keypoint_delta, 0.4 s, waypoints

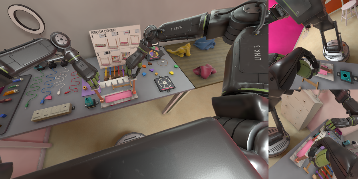R 0 401 370, 0 100 -1, -87 0 -49, 17, tips 16 32 123, 23 65 125, 6 64 124, -10 40 63, -21 39 57. L -232 399 295, 1 100 0, -79 1 61, 21, tips 15 -28 124, 23 -64 125, 6 -62 125, -10 -40 66, -21 -39 60. Base. Head -16 56. Camera 624, 0 83 55, 100 0 0

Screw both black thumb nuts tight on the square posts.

R499499500487500493514500508t502524491i498486496m499488495r500500495l500501496 L500500500519499493482500508t504461482i497523491m499517491r500500495l501499495 B500500500
